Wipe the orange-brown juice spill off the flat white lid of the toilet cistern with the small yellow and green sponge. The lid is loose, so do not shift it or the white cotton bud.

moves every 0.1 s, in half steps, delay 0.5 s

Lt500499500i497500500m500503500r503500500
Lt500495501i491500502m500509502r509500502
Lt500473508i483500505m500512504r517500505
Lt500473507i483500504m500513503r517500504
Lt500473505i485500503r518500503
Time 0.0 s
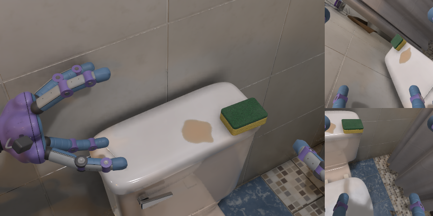C549 R579645341503550587587541474195t500390679i609500679m500609679r391500679 L473651382594507534533514407195t500610679i610500679m500390679r390500679

Lt500472502i490500501m500506500r518500502
Lt500472500i492500500m500506500r518500501
Lt500476499i493500500m500506500r518500501
Lt500484497i494500499m500506499r518500499
Lt500488496i494500499m500506499r517500499
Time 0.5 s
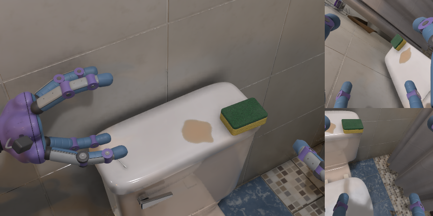C549 R579645341503550587587541474195t500390679i609500679m500609679r391500679 L473651382594507534533514407160t500584686i592500683m500404682r408500683

Lt500490495i494500499m500506499r517500498
Lt500490495i494500499m500506499r517500497
Li494500498m500506499r517500496
Lt500497498i495500499m500506499r516500496
L510504503499500503500i495500498m500506499r516500495
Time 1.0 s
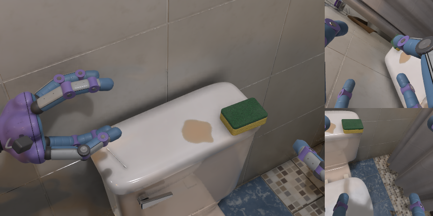C549 R579645341503550587587541474195t500390679i609500679m500609679r391500679 L473651382594507534533514407116t500548686i581500683m500413682r433500685

L524508508498500505500i495500498m500505499r516500494
L544516515495500510500i495500498r515500493
L562524521494498517500m500502499r515500493
L577528526493498520500r514500492
L587532530492498523500r514500491
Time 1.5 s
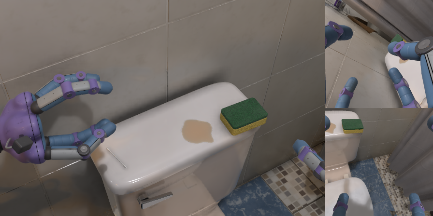C549 R579645341503550587587541474195t500390679i609500679m500609679r391500679 L473651382594507534533514407093t500535679i571500681m500423680r460500680

L592534531492498524500r513500491
L594534532491498525500r513500490
L593534530491498525500r512500490
L593534530491498525500r511500489
L593534530491498525500r511500489
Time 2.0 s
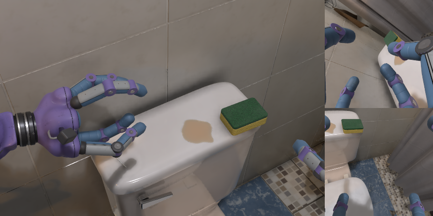C549 R579645341503550587587541473195t500390679i609500679m500609679r391500679 L489658387592521534532514406087t500535679i565500679m500428679r486500668

L594534532491498525500r510500488
L587532530492496524500r509500488
L577528526494496522500r509500487
L559522520496498517500r508500487
L540516514496498512500r507500487
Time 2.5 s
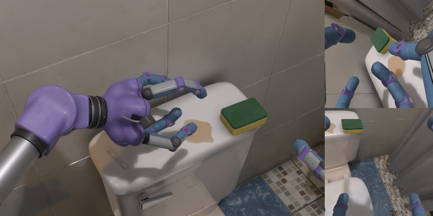C549 R579645341503550587587541473195t500390679i609500679m500609679r391500679 L512667395585541533530513406087t500535679i565500679m500428679r503500654

L520510507r506500487
L508504503499500503500r506500487
Lr505500487
L498500501r503500491
Lr501500495
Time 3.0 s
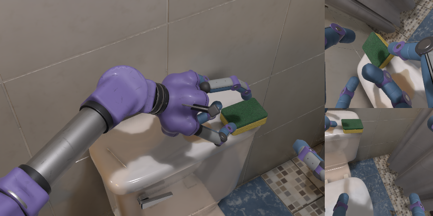C549 R579645342503550587587541473195t500390679i609500679m500609679r391500679 L535676403574559531529512405087t500535679i565500679m500428679r519500633

hold
L503504501500498500500
L509516505500494500500
L516532509500490500500
L524546512500484500500
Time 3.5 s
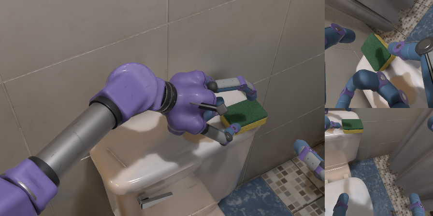C549 R579645341503550587587541474195t500390679i609500679m500609679r391500679 L537677403573561530529512405087t500535679i565500679m500428679r526500615

L527550515500482500500
L523546510500484500500
L516538507501488502500
L514532503501492502500
L511526502502494499500
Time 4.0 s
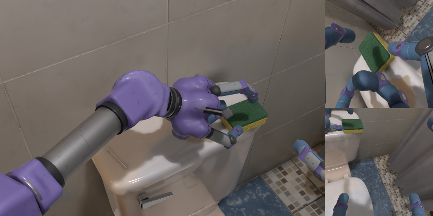C549 R579645341503550587587541473195t500390679i609500679m500609679r391500679 L539682405571561534534512407087t500535679i565500679m500428679r526500614

L504516500500496500500
hold
hold
hold
Lt500490502m500513500
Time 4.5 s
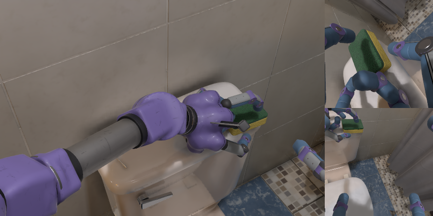C549 R579645341503550587587541473195t500390679i609500679m500609679r391500679 L544693408567561542545512411087t500535679i565500679m500428679r526500614

hold
Lt500490501m500512500
Lt500488499
Lt500487498
Lt500490498
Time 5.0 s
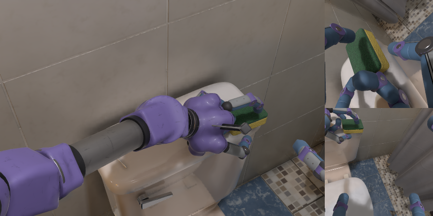C549 R579645341503550587587541474195t500390679i609500679m500609679r391500679 L544694408566561543546512412086t500534679i565500679m500428679r526500614

hold
hold
hold
L497488499
L492476497500502500500
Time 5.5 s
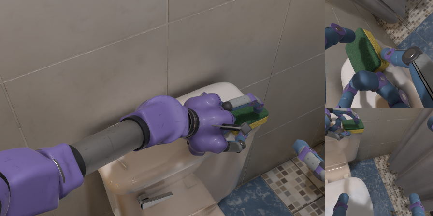C549 R579645341503550587587541474195t500390679i609500679m500609679r391500679 L544694408566561543546512412058t500518681i565500679m500441679r526500614

L482470492501504502500
L470474490499508503500
L455486483498516505500
L443496480498522505500
L442502478498524505500
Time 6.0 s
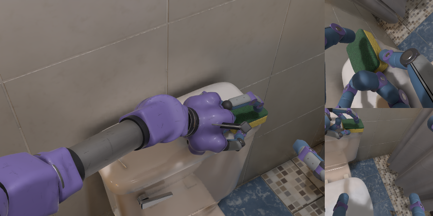C549 R579645341503550587587541474195t500390679i609500679m500609679r391500679 L544692407566561543545512412054t500514680i565500679m500440679r526500614

L447504480498522505500
L458504486498516505500
L471504492498512505500
L488500496
hold
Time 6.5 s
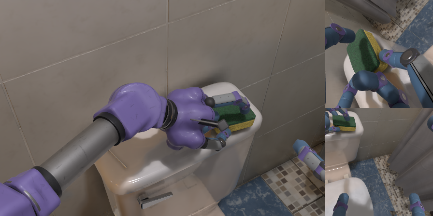C549 R579645341503550587587541474195t500390679i609500679m500609679r391500679 L533688403569565533533513407054t500514680i565500679m500440679r526500614

hold
L500500500
L500502500
L497514499
L495524498
